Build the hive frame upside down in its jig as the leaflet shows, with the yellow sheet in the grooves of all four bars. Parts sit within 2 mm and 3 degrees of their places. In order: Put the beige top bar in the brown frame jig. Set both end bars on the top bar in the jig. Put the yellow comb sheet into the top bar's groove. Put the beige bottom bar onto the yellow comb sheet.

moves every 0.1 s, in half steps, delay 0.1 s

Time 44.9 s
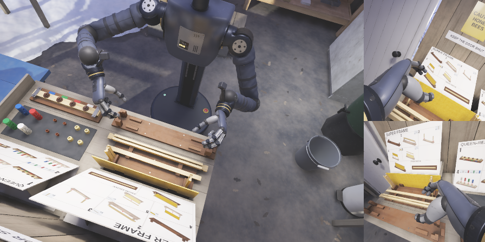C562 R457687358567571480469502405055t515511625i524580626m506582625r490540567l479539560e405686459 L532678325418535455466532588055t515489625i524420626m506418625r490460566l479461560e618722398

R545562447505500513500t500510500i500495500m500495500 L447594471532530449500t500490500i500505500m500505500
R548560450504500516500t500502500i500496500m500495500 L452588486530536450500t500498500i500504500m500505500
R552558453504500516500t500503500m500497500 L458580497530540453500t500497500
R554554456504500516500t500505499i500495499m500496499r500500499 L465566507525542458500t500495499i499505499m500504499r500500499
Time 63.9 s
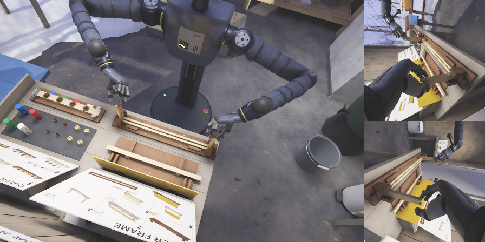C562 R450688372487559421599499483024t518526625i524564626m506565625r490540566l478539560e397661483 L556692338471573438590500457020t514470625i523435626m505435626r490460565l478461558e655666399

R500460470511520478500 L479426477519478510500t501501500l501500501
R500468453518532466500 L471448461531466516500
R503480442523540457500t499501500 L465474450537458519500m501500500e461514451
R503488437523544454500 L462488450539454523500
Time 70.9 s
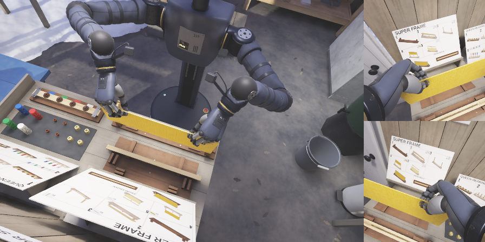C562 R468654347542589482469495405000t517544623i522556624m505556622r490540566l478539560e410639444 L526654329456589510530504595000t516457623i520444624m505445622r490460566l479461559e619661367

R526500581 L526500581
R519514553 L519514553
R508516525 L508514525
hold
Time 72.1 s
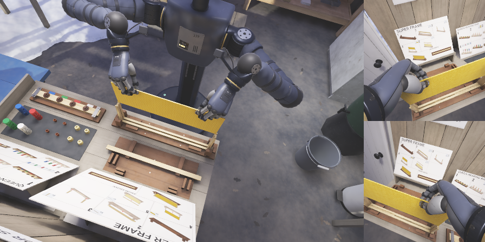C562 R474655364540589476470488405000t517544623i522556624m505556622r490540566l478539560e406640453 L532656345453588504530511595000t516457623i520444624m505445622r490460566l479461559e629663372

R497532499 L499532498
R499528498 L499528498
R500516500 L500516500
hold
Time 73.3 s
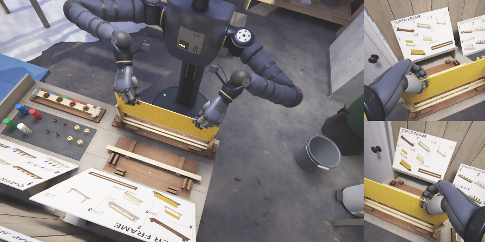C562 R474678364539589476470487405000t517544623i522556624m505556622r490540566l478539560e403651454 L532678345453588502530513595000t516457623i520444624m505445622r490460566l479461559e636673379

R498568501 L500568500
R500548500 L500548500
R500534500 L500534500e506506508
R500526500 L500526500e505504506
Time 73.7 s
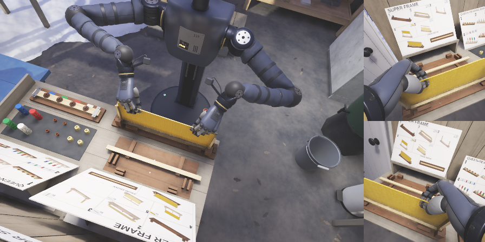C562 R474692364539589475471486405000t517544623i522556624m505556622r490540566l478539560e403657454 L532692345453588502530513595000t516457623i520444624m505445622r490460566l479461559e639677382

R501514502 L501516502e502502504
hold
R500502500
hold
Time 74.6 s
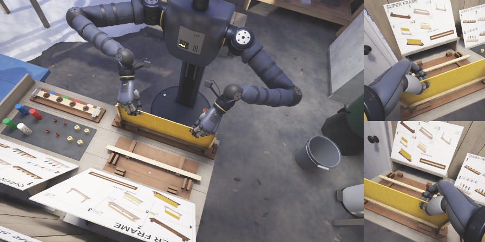C562 R474694364539589475470486405001t517541623i522557624m505556622r490540566l478539560e402658454 L532694345453588502529513595001t516460624i521444624m505444622r490460566l479461559e639677382

Rt500497500i500504500m500504500 Lt500503500i499495500m500496500
R500500500t499485501i501512501m500512502 Lt499516501i501489501m500488502
Rt499485501i501510501m501511503 Li503491501m501490503
Rt499488501i501506501m501506503 Li503494501
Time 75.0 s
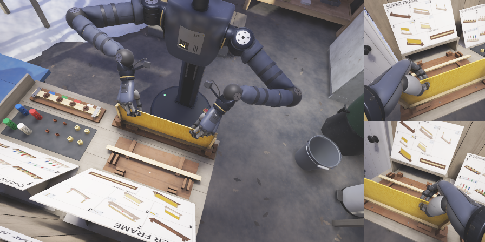C562 R474694364539589475470486405018t516533624i523566625m505566623r490540566l478539560e402658454 L532695345453588502529513595019t516469624i520435624m505435623r490460566l479461559e639677382

Rm501501501 Li502497501
Rm501500500 Lm500499501
Rt499499500 Lm500499501
hold
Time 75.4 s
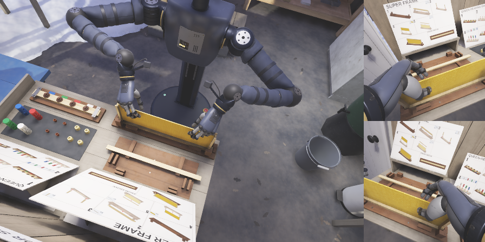C562 R474694364539589475470486405029t516525624i523569625m506569625r490540566l478539560e402658454 L532695345453588502529513595030t515476624i523431625m506431625r490460566l479461559e639677382

R500498500
Rt500499500 L501498502
R500498500
R500494500 L500494500
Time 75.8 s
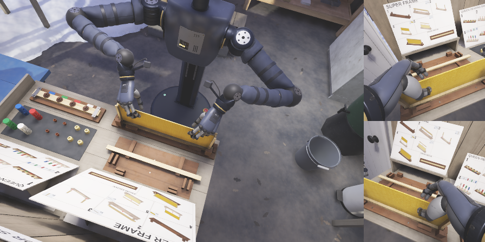C562 R474694364539589475470486405030t515524624i523569625m507569625r490540566l478539560e403658454 L532694345453588502529513595031t515476624i523430625m506430625r490460566l479461559e639677382

R500472500 L499472498
R500452491503500501500 L495450491501500497500
R495450451510500506500 L476450458505500488500
R492464407520500512500e546450415 L454464420509500477500
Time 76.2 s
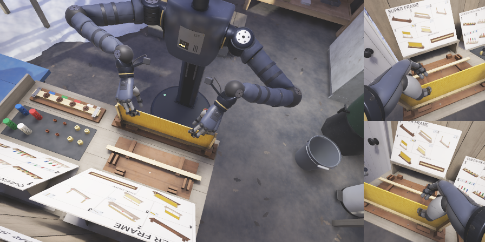C562 R473686360537590478470489405031t515524624i523569625m507569625r490540566l478539560e404653450 L530686342456590503529511595031t515476624i523430625m506430625r490460566l479461559e633675377

R491494378526500516500 L438494395512500471500
R488522373528502519500 L436522389511500469500e380478439
R489552384525502518500 L441550400509500470500
R491572401520502517500 L450570413507500474500
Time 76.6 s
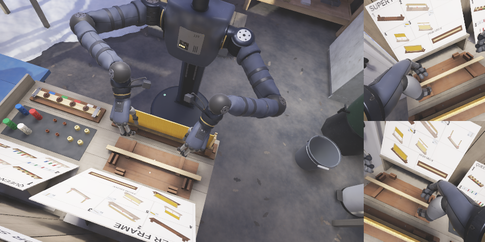C562 R470690335526597496471504404031t515524624i523569625m507569625r490540566l478539560e420648428 L518690320476596512531496595031t515476624i523430625m506430625r490460566l479461559e608671364

R494592429514502513500 L465590437503498480500
R496598453509500509500 L477598460501498488500
R496588479e519536481 L490588480
R498566496 L497566495499500498500
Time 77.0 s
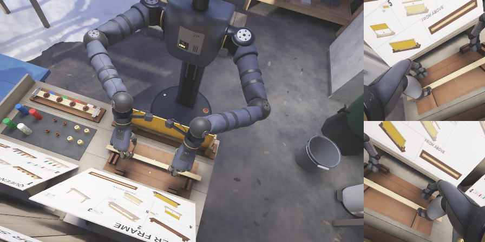C562 R469709324520598505470511405031t515524624i523569625m507569625r490540566l478539560e430656418 L512708310486598515530490595031t515476624i523430625m506430625r490460566l479461559e597677362

R499534503 L501536502
R501512502
hold
hold
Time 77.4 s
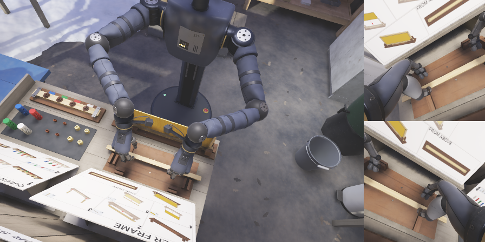C562 R469713324520598504470510405031t515524624i523569625m507569625r490540566l478539560e430658418 L512713310486598514530490595031t515476624i523430625m506430625r490460566l479461559e598679363

R501518502 L503518501
R499536503 L503536501
R498548501500502500500 L501548502
R500548500 L500548500
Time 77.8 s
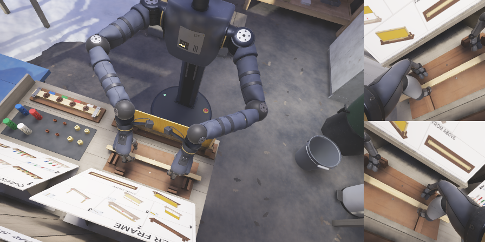C562 R469719324520598504470510405031t515524624i523569625m507569625r490540566l478539560e430661418 L513719310486598514530490595031t515476624i523430625m506430625r490460566l479461559e598682364

R503544501 L501546502e505514504
R501536502 L501538502
R500522500 L503522501
hold
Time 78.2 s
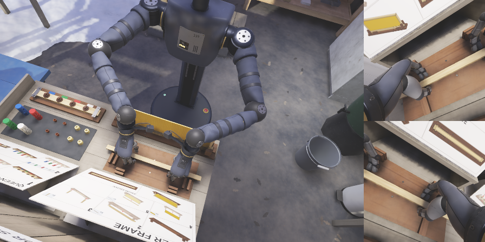C562 R469727324520598504469510405031t515524624i523569625m507569625r490540566l478539560e430666417 L513727311486598514530490595031t515476624i523430625m506430625r490460566l479461559e599684364

L500500500
hold
Rt500504500i500496500m500497500 Lt500496500i501504500m500505500
Rt500505500m500496500 Lt500495500i501505500
Rt500505500i500496500 Li500506500m500505500
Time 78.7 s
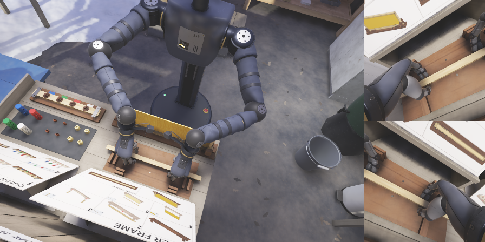C562 R470727324520598504469510405025t515527624i523566625m507567625r490540566l478539560e430666417 L513727311486598514530490595024t515473624i524433626m506434626r490460566l479461559e599684364

Rt500504500i500495500m500496500 Lt500496500i500506500m500505500
Rt500504500m500496500 Lt500496500i500506500m500505500
Rt500504500i500495500m500496500 Li500506500m500506500
Rt500499500i501500500m500496500 Lt500499499i500502499m500501499
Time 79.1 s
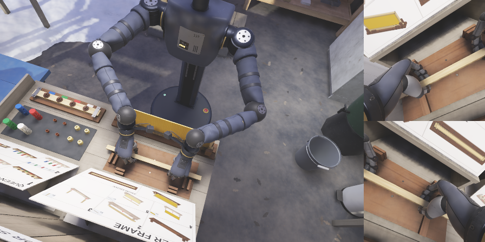C562 R470727324520598504469510405017t515530625i523562626m507563625r490540566l478539560e430666417 L513727311486598514530490595017t515471625i524439626m506439626r490460566l479461559e599684364

Rt500504499i500498499m500499500 Lt501490497i499505498m500504498r500500499l500500499
Rt501514496i499494498m499495498r500500498l501500498 Lt502479493i498508496m500508495r500500497l500500497
Rt502524492i498489497m499492496r500500497 Lt502474491i498512496m500511495
R500496500t503525490i498488496m499490495l501500497 L500496500t502476491r500500497l501500497
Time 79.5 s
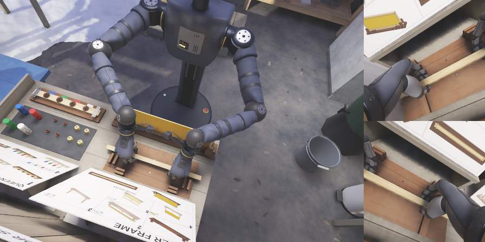C562 R470727324520598504469510405014t515532624i524561625m506562625r490540564l479539558e430666417 L513727311486598514530490595014t516469624i524440625m507440625r490460564l479461557e599684364

R501472502i498487496m499489495r500500497e496480502 L501474502m499511495r500500497l501499498
R500444504i498486495m499488495r500500497l501500497e494462501 L502444504i497513495r500500497l501499498
R504410516496500502500r500500497 L506410515496500502500m499512495r500500497l500500498
R508388528495500503500t502523491r500500497l500500498 L509386527495500503500
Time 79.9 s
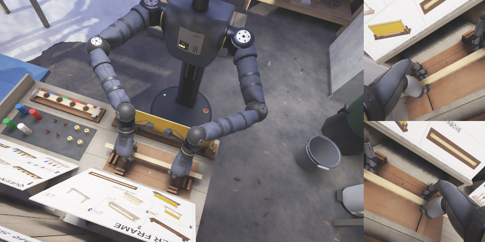C562 R470717326519598503469509405013t515533624i524561626m506562625r490540561l480539555e429659418 L513717312486598514530491595013t516468624i524440625m506439625r490460560l479460554e600681363

R511372535495500503500r500501497l500500498 L511372535494500501500r500499497l500500498e517448493
R513374543495500503500 L513372543494500501500e517440493
R519390562496500502500r500501498l500501498 L519390562
R526412585498500501500 L527412583498500501500r499499498l500499499
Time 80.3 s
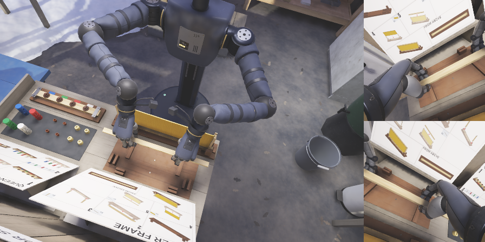C562 R473691335517598498469504405013t515533624i524561625m505561625r491541558l479539553e423646425 L516691321484598509530496595013t516468624i524440625m507439625r490459558l479460552e604670363

R534444604e466462547 L534446604498500501500
R535476610500498500500r499501499l500501499e466474547 L536476612
R528504593e475492534 L530504593r500498499l500499499
R519518562e482502521 L519518562
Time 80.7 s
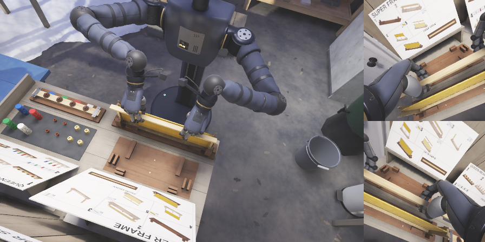C562 R480684356517598497469502405013t515533624i524561625m505561625r490542556l478541551e417641434 L523684343483598507530498595013t516468624i524440625m507439625r490458556l478459551e613668365

R509518529502500499500r500502499l500501499 L509518529
hold
hold
hold
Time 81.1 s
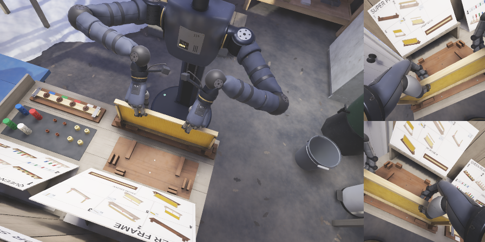C562 R481686360517598497469503405013t515533624i524561625m505561625r490543556l478542550e415641435 L524686346484598508530497595013t516468624i524440625m507439625r490457556l478458551e615669366

R502510504498500501500 L501508502497500499500
R503518505 L502518504496502500500
R502522504498500501500 L504522503
R500518500 L503518501
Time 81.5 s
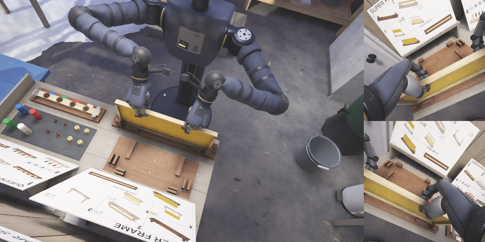C562 R481689361517598496469502405013t515533624i524561625m505561625r490543556l478542550e415643435 L524689347484598506531499595013t516468624i524440625m507439625r490457556l478458551e616670366

R500510500 L500510500
hold
L500500500
R500500500
hold
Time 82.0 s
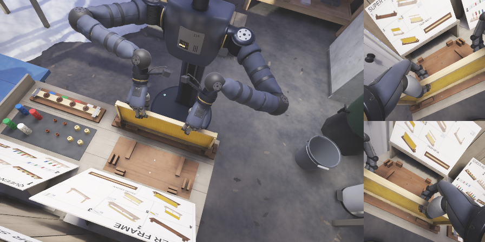C562 R481690361517598496469501405013t515533624i524561625m505561625r490543556l478542550e415643435 L524690347484598506531499595013t516468624i524440625m507439625r490457556l478458551e616671367

R500506500 L500506500
R500512500 L500512500498500501500
hold
R501504502
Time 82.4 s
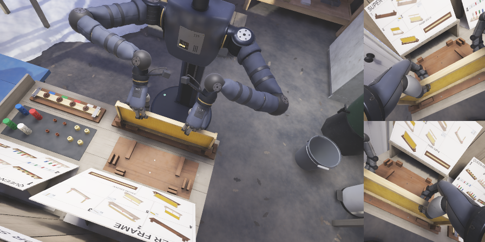C562 R481691361517598496469501405013t515533624i524561625m505561625r490543556l478542550e415644434 L524691347483598506531500595013t516468624i524440625m507439625r490457556l478458551e617672367

hold
L500504500
Rt501517494i498489496m500491496 Lt501483495i499510497m499509496
R500502500t500506499i499496499m500497499 L500502500t500494499i500503499m500503499
Rt500499500i500501500m500501500 Lt500501500i500499500m500499500
Rt500498500i500503500m500502500 Lt500502500i499498500m500498500
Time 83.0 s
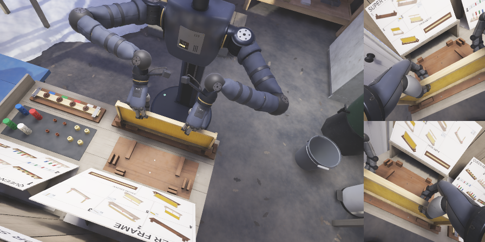C562 R481691361517598496469501405015t515531624i524561625m506561625r490543556l478542550e415644435 L525691347483598506531500595015t516469624i524439626m507439625r490457556l478458551e617672367

Rt500498500i500504500m500504500 Lt500503500i499497500m500497500
Rt500497500i500504500m500504500 Lt500503500i500496500m500496500
Rt500492500i500509500m500509500r500498504l500498504 Lt500508500i500490500m500490500r500502504l500502504
Ri500507500m500507500l500499503 Ll500501503
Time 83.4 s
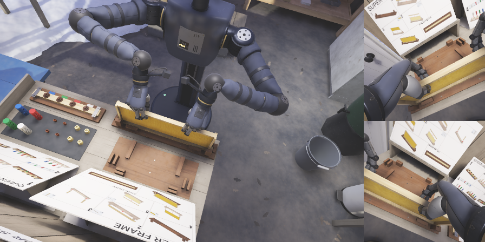C562 R481692361517599496469501405023t515528624i524566625m506566625r490543556l478542551e415644434 L524692347484598506531500595023t515473624i524435626m507435625r490457556l478458551e617672367

Rr500498507l501498506 Lr500502507l501502506
Rr500499504l501499503 Lr500500504l501500503
Rm501500500r500500504 Lr500500504l500500503
R500498500r500500502l500500502 L500498500l500500502
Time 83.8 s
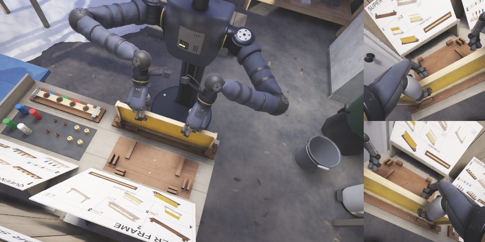C562 R481692361517598496469501405035t515522624i524572625m506572625r490541563l479539556e415644434 L524692347484598506531500595036t515479624i523427626m507427625r490459563l479460557e617672367

Rr500500502 Lr500500502
Rr500500502 L500498500r500500502
R500494500l500500502 L500494500l500500501
R498472501r500499501 L500472500r500501501
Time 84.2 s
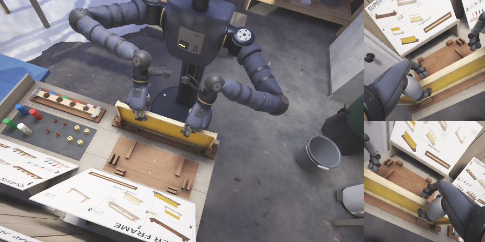C562 R481692361517598496469501405035t515522624i524572625m507572625r490541565l478539558e415644434 L524692347484598506531500595037t515479624i523427626m507427625r490459565l478460558e617671367

R499448507499500498500l501500501 L505450504501500502500
R498440539495500487500e474478545 L520440521505500513500l501501501
R494444575490500472500 L540444538508500528500
R493454603487500462500 L554454551511500539500
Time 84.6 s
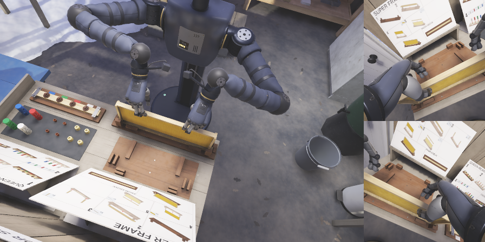C562 R481682365523597494469501405035t515522624i524572625m507572625r490540566l479539559e410641443 L527682349477597508531499595037t515479624i523427626m507427625r490460566l479461560e622669369

R493464612487498457500 L558464555513500543500
R494476593488498464500 L549474547512500536500
R496484565492500472500 L535484533508500525500
R497494533 L517494516505500513500
